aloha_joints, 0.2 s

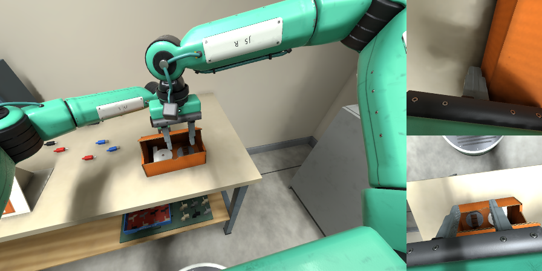R joints 124 22 -107 111 -56 79 -104, 446 -32 215, -10 -1 -99, -6 100 -1, 50. L joints 92 13 -100 73 -85 82 -27, 667 19 35, -2 0 -100, -100 -5 2, 0. Torso joints 482. Base. Camera 136 -19 527, 71 -17 -69, -23 -97 0
[1.603, 0.233, -1.747, 1.281, -1.483, 1.428, -0.479, 0.00, 2.163, 0.391, -1.869, 1.938, -0.972, 1.375, -1.811, 0.46, 0.482, 0.000, 0.000, 0.000]

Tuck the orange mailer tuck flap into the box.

[1.602, 0.236, -1.752, 1.291, -1.495, 1.417, -0.471, 0.00, 2.093, 0.330, -1.854, 1.781, -0.832, 1.479, -1.899, 0.46, 0.482, 0.000, 0.000, 0.000]
